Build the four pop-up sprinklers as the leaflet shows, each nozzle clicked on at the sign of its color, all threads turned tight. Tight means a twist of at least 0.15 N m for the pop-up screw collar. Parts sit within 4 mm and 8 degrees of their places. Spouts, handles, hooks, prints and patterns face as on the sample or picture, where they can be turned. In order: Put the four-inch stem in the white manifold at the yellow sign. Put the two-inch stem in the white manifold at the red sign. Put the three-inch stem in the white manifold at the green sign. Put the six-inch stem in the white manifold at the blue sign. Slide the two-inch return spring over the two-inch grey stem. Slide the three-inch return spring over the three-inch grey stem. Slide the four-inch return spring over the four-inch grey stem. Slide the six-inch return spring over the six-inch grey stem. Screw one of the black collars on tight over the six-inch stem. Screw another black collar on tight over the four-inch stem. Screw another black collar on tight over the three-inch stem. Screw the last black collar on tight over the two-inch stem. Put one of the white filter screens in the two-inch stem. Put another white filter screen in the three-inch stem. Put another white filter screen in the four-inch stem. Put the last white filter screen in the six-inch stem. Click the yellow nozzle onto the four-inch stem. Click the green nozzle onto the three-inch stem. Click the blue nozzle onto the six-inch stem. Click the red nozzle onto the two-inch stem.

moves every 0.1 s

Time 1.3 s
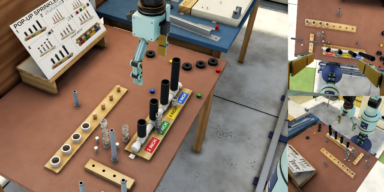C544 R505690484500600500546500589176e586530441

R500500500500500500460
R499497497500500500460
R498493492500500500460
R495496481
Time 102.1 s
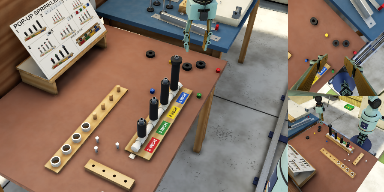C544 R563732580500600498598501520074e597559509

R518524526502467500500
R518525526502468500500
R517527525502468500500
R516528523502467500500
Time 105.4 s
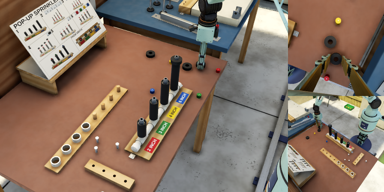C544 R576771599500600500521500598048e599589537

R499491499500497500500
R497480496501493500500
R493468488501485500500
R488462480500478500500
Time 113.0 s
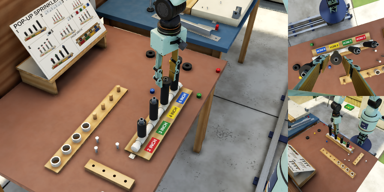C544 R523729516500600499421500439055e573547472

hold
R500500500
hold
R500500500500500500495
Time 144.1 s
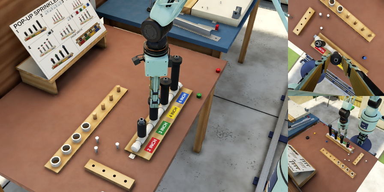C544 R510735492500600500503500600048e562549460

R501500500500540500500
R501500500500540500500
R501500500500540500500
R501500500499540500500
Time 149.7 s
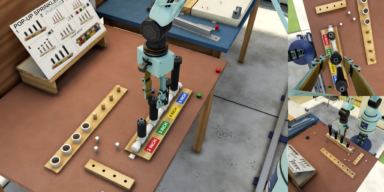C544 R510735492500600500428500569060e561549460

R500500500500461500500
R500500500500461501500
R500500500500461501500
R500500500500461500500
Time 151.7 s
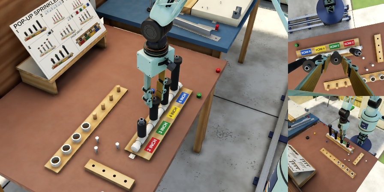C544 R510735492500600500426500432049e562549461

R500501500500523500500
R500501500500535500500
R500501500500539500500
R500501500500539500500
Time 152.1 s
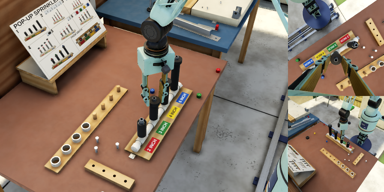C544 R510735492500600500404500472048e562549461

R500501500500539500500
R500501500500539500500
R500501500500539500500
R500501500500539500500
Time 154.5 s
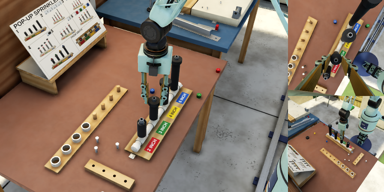C544 R510735492500600500597500477048e561549461

R500501500500541500500
R500501500500541500500
R500501500500540500500
R500501500500535500500
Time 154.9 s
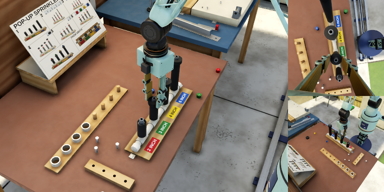C544 R510736492500600500565500424048e561549461

R500501500500525500500
R500501500500517500500
R500501500500514500500
R500501500500513500500
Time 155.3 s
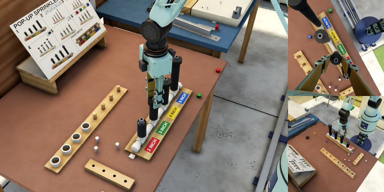C544 R510736492500600500539500408048e561549461

R500500500500513500500
R500500500500499500500
hold
hold
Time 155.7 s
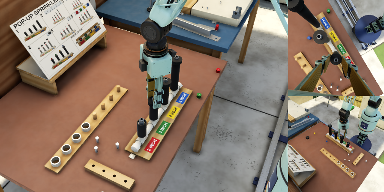C544 R510736492500600500537500407048e561549461

hold
hold
R500500500500501500500
R500500500500503500522
hold
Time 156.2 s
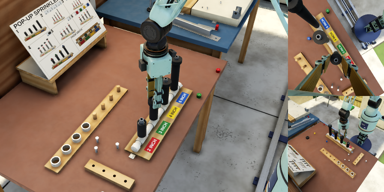C544 R510736492500600500535500406048e561549461

hold
hold
hold
hold
R500498500
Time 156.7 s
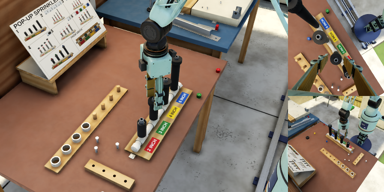C544 R510736492500600500535500406071e561549461

R500489500
R500479500
R500475502500497500503
R499477506500494500500
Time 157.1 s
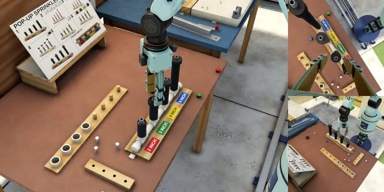C544 R510728492500600500537500407072e566545458

R498480519500487500500
R496482533500480500500
R496487545500475499500
R496491551500473499500
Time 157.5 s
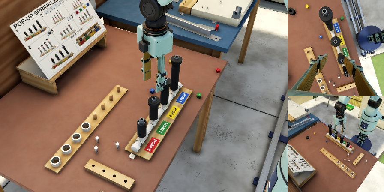C544 R509720505500600500561500421074e570544462

R496496554500472500500
R496500555501472500500
R497504555502472500500
R498507554502472500500
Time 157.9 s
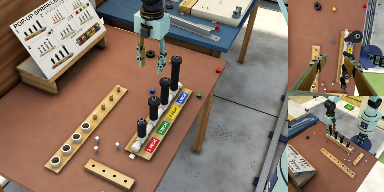C544 R507719529501600499589499454074e569551475

R499511553502472501500
R499515553502472501500
R499519552502472501500
R500521551502472501500
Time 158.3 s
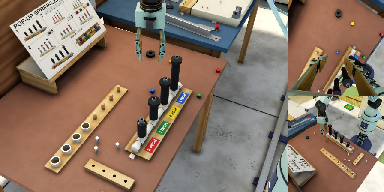C544 R506725552500600498600499496074e567561490

R501522550502472501500
R501523550503472501500
R501525549503471501500
R502525549502472501500
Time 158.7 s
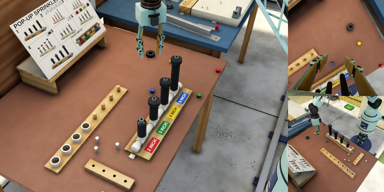C544 R506734573500600498592500539074e565575505

R502526549502472501500
R502526549503472501500
R501526548503472501500
R502526549502472501500
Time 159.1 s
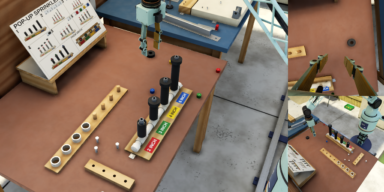C544 R507745595500600498567501574074e564591519

R502527549502472501500
R502527548503472501500
R501528543503473501500
R501529538503476501500
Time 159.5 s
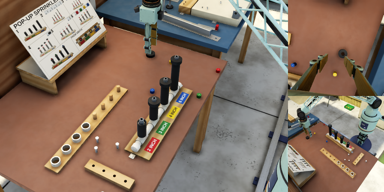C544 R508756615501600498530502595074e564612532

R500524526503483501500
R500517513503489501500
R499509504
R499504501502499501500
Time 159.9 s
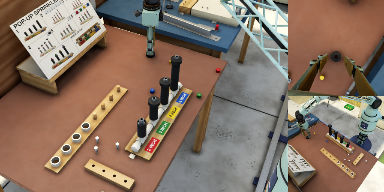C544 R508764622500600499511501599074e564621537

hold
hold
R500509500
R499517500
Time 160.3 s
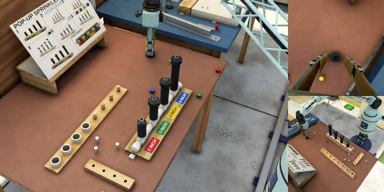C544 R508765622500600500511500599074e564621537

R499519500
R500513499
R500506500
hold
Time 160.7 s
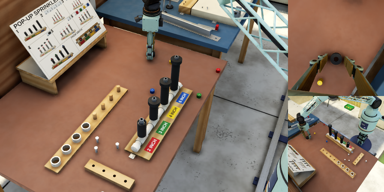C544 R508771622500600500511500599074e563625538

hold
R500499500500500500472
hold
hold
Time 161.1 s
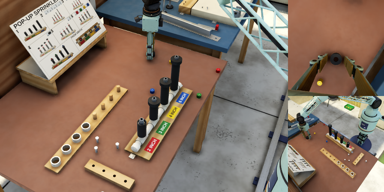C544 R508771622500600500511500599074e563625538

hold
hold
hold
R500500500500500500493
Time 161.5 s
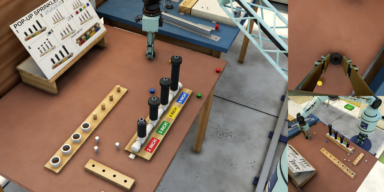C544 R508771622500600500511500599049e563625538

hold
hold
hold
R500492498500498500500
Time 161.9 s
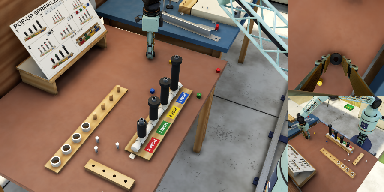C544 R508771622500600500511500599049e563625538

R499484494500495500500
R498477482500489500500
R497476469500482499500
R497475458500478499500
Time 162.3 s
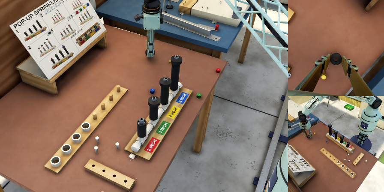C544 R507761612499600502490498599049e563613532

R496476453499476499500
R496478451498475499500
R496479450497475498500
R496479450497476498500
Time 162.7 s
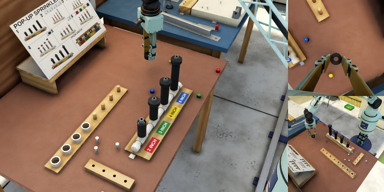C544 R505752591499600502453498588049e562593519

R496480450498476499500
R496480450498475499500
R496480450498475499500
R495480450497475499500
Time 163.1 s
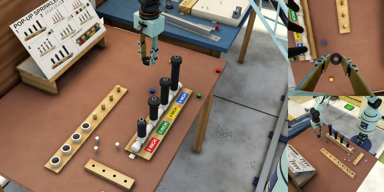C544 R504743569499600502424498565049e561578505

R496480450497475498500
R496480450498475499500
R496482449498475499500
R496482449498475499500
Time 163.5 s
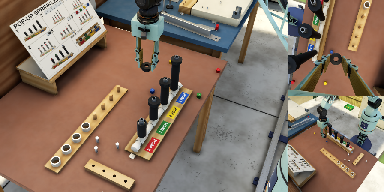C544 R502734546499600502405498531049e562566491

R495483449498475499500
R496484449498476499500
R496486448498476499500
R496488447498475499500
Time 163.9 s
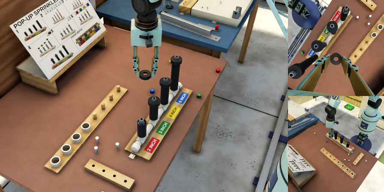C544 R501728523499600502400499494049e563555476

R496489447498475499500
R496492447497475499500
R496494447497475499500
R496497447498475499500
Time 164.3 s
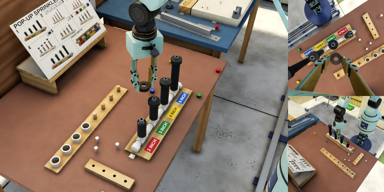C544 R499724500499600501410500457049e563549462

R496499446498475499500
R496502446498475499500
R497505447498476499500
R497509453498478500500
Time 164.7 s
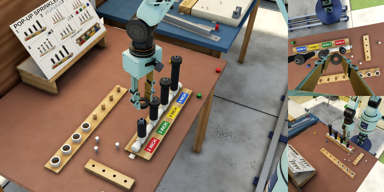C544 R498726477500600502432501427049e561545449

R497514461498481500500
R498518477498487500500
R499520490498494500500
R499519498498498500500
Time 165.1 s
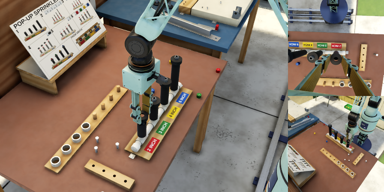C544 R498733468500600501445501417049e556548444

R500515500
R500509501
hold
hold
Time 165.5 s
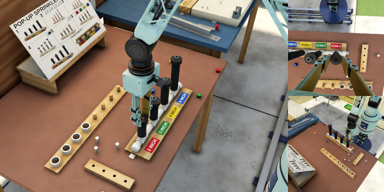C544 R497737468500600500445500416049e553550446

hold
hold
R500502499
R500504499
R500505500
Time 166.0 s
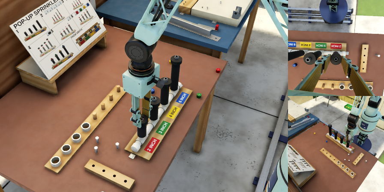C544 R497738468500600500445500416049e552551446

R500504500
R500503500
hold
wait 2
R500502501
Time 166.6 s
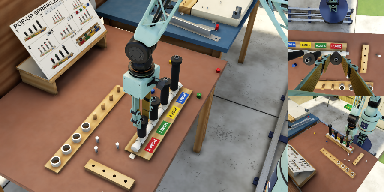C544 R498739468500600500445500416049e551551446

R500503501
R500500500
hold
hold
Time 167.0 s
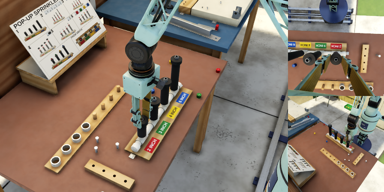C544 R498739468500600500445500416049e551551446

hold
hold
hold
hold
R500498501
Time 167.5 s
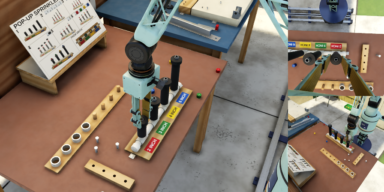C544 R498739468500600500445500416049e551551446

hold
R501501500
R500504500
R500505500
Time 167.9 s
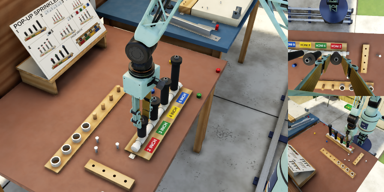C544 R498739468500600500445500416049e551551447

R500505500
R500505500
R500500500
hold
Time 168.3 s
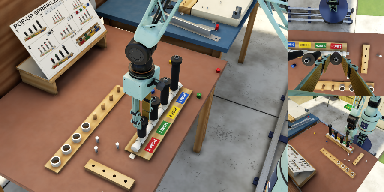C544 R498740468500600500445500416049e550552447

hold
hold
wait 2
R500500500500517500500
R500500500500534500500
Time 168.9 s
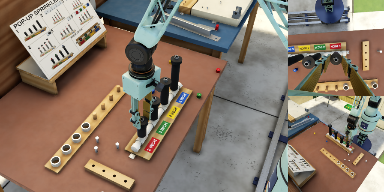C544 R498740468500600500431500428049e550552447

R500500500500539500500
R500500500500539500500
R500500500500539500500
R500500500500540500500
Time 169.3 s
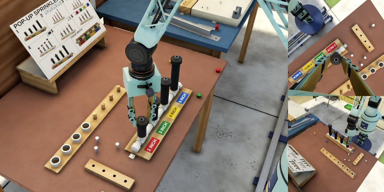C544 R498740468500600500402500480049e550552447

R500501500500540500500
R500501500500539500500
R500500500500539500500
R500500500500540500500
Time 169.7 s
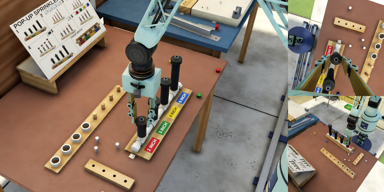C544 R498740468500600500409500541049e550552447

R500500500500540500500
R500500500500540500500
R500500500500539500500
R500500500500539500500
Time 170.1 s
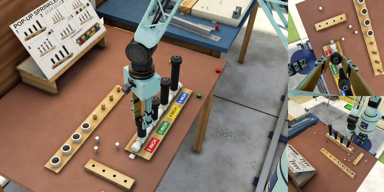C544 R498740468500600500449500586049e550552447

R500500500500540500500
R500500500500540500500
R500500500500540500500
R500500500500540500500
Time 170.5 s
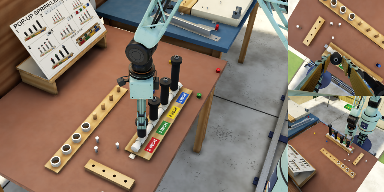C544 R498741468500600500508500600049e550552447

R500500500500540500500
R500500500500539500500
R500500500500539500500
R500500500500540500500
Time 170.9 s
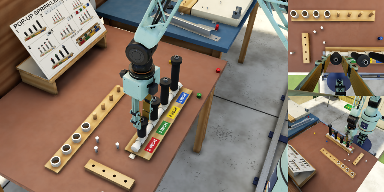C544 R498741468500600500564500577049e550552447

R500500500500540500500
R500500500500540500500
R500500500500540500500
R500500500500540500500
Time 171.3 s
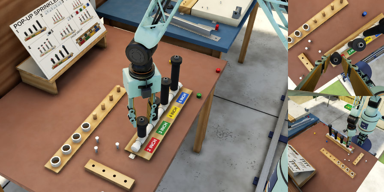C544 R498741468500600500597500525049e550552447

R500500500500539500500
R500500500500539500500
R500501500500540500500
R500500500500540500500
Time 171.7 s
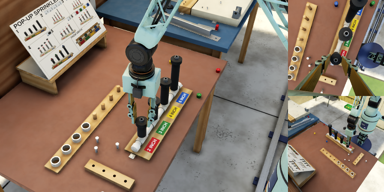C544 R498741468500600500593500464049e550552447

R500500500500540500500
R500500500500540500500
R500500500500539500500
R500500500500539500500
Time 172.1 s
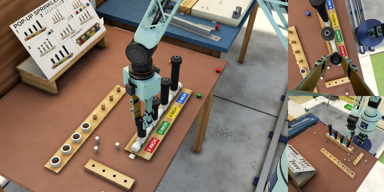C544 R498741468500600500556500417049e550552447

R500500500500540500500
R500500500500540500500
R500500500500539500500
R500500500500535500511
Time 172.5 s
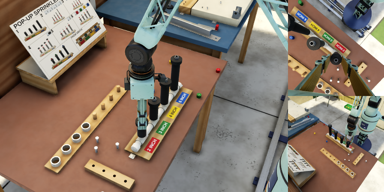C544 R498741468500600500499500400049e550553447

R500500500500520500500
R500500500500506501500
hold
R500500500500494500500
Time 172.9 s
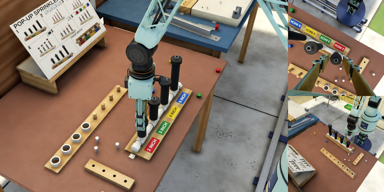C544 R498741468500600500488500401060e550552447

R500500500500479500500
R500500500500466500500
R500500500500461500500
R500500500500460500500
